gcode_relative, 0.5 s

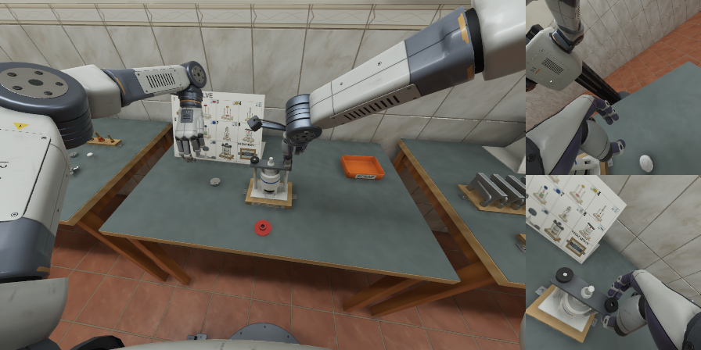R 562 -50 181, 0 0 -100, 100 -8 0, 34, tips 16 22 124, 23 71 125, 6 71 125, -10 40 66, -21 39 60. L 567 254 193, 0 0 -100, 100 6 0, 36, tips 15 -21 124, 23 -72 125, 6 -72 125, -10 -40 66, -21 -39 60. Base. Head 3 45. Camera 131 5 541, 71 4 -70, 6 -100 0

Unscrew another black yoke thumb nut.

T1 G91 G1 X0.4 Y0.0 Z0.6 A0.2 B-0.3 C-60.2 S33.8
T2 G91 G1 X0.0 Y0.0 Z0.0 A0.0 B0.0 C0.0 S35.9
